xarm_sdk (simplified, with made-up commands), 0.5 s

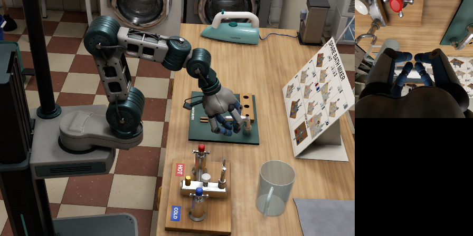R 550 -139 194, 45 -13 -89, 75 59 29, 16, tips 0 -18 156, 15 0 154, 0 16 154, -17 0 154. Base. Camera 187 -1316 1221, 12 77 -63, 99 -13 3
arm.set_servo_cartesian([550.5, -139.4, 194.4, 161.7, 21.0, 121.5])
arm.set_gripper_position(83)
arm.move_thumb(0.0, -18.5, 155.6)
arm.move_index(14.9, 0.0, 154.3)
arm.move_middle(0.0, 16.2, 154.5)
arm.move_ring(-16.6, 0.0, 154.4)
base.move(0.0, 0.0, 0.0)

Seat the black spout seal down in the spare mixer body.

arm.set_servo_cartesian([587.2, -3.1, 192.4, 157.8, 15.7, 124.5])
arm.set_gripper_position(127)
arm.move_thumb(0.0, -22.0, 157.2)
arm.move_index(21.6, 0.0, 156.8)
arm.move_middle(0.0, 21.1, 157.0)
arm.move_ring(-21.7, 0.0, 157.0)
